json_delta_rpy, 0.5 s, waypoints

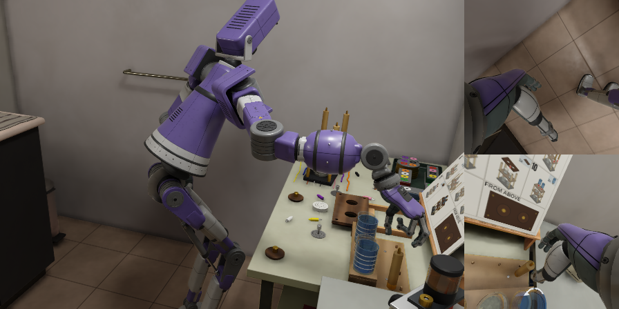R 252 -792 932, 0 0 -100, 44 -90 0, 55, tips 15 12 125, 24 82 125, 6 82 125, -10 40 66. L 17 366 485, -53 -61 -59, -30 -52 80, 96, tips 15 12 123, 21 -106 124, 4 -106 125, -13 -107 122. Base. Camera -553 -1482 1512, 38 85 -37, 92 -39 5

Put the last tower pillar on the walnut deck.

{"right": {"position": {"x": 1.9, "y": 1.2, "z": -18.8}, "rotation": {"roll": 0.3, "pitch": 0.0, "yaw": -0.1}, "grip": 0.46, "thumb": {"thumb_x": 0.0, "thumb_y": 5.0, "thumb_z": 0.0}, "index": {"index_x": 0.0, "index_y": -5.0, "index_z": 1.0}, "middle": {"middle_x": 0.0, "middle_y": -5.0, "middle_z": 0.0}, "ring": {"ring_x": -0.1, "ring_y": 0.8, "ring_z": -0.9}}, "left": {"position": {"x": 0.4, "y": 0.2, "z": 0.3}, "rotation": {"roll": -0.3, "pitch": -0.4, "yaw": -0.2}}, "base": {"forward": -0.1, "left": -0.3, "turn_left": 0.0}}
